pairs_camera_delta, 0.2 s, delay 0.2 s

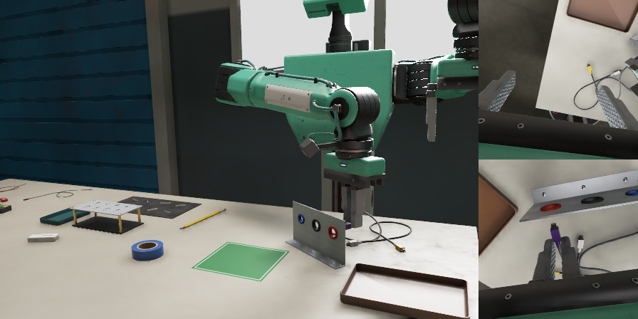R 212 112 776, 4 99 16, -48 -13 87, 9. L 380 -41 678, 4 98 18, -92 -3 39, 110. Camera 324, -4 -98 -17

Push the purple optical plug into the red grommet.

R: position x=+0 y=+0 z=+0 grip=-3 | L: position x=+0 y=+0 z=+0 rotation rx=-0.1 ry=+0.0 rz=+0.0
